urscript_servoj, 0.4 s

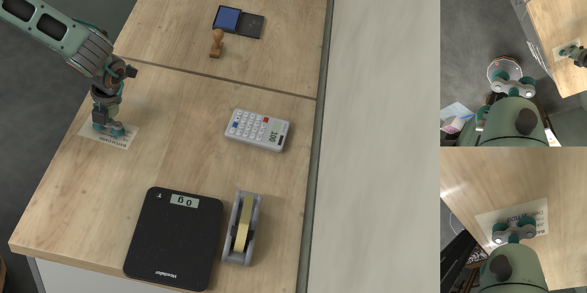R joints 119 -15 -29 87 -39 -31 -20, 598 -260 879, -1 0 -100, 63 -77 -1, 40. L joints 145 -7 46 80 47 -62 0, 529 -6 1137, 0 0 -100, 0 -100 0, 40. Torso joints 646. Camera 264 -1049 1826, 43 49 -76, 83 -55 11
servoj([2.0813, -0.2676, -0.5096, 1.5180, -0.6806, -0.5375, -0.3407]) # right
rq_move(0) # right
servoj([2.5247, -0.1251, 0.8071, 1.3938, 0.8210, -1.0754, -0.0076]) # left
rq_move(0) # left
set_torso([0.646])

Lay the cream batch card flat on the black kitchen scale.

servoj([2.0581, -0.2663, -0.5081, 1.5124, -0.6711, -0.5205, -0.3432]) # right
